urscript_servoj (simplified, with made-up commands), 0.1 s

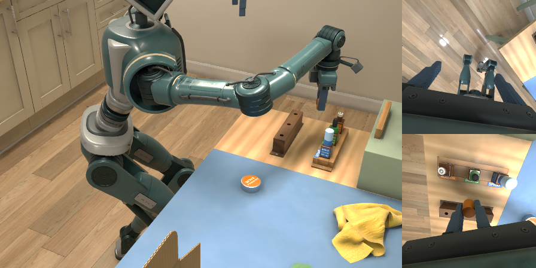R joints 101 41 -84 75 -85 106 -133, 538 -272 947, -1 -1 -100, -22 -98 1, 23. L joints 151 37 -117 97 -43 99 -128, 377 177 1101, 0 0 -100, 0 -100 0, 110. Torso joints 250. Base. Camera -10 -1495 1687, 12 83 -55, 99 -15 0
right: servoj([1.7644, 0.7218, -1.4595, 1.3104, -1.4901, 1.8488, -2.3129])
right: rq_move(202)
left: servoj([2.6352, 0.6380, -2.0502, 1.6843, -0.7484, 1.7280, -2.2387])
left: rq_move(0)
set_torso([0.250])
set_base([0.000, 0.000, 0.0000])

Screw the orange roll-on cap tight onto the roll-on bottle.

right: servoj([1.7779, 0.5273, -1.4948, 0.9836, -1.5178, 1.8219, -2.6098])
right: rq_move(255)
left: servoj([2.6356, 0.6374, -2.0496, 1.6828, -0.7471, 1.7293, -2.2386])
set_base([0.000, 0.000, 0.0002])
